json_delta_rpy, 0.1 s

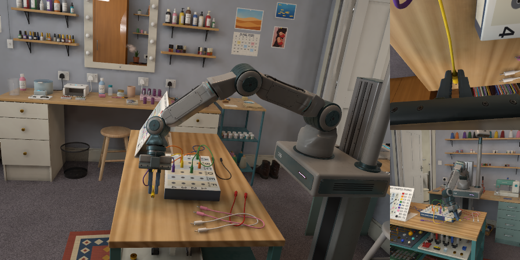R 713 133 869, 4 44 -90, -100 8 -1, 11. Base. Camera 774 1093 1393, -18 -94 -29, -98 16 9

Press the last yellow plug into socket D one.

{"arm": {"position": {"x": 6.2, "y": -4.1, "z": 17.7}, "rotation": {"roll": -2.7, "pitch": 0.1, "yaw": 0.5}, "grip": 0.00}}
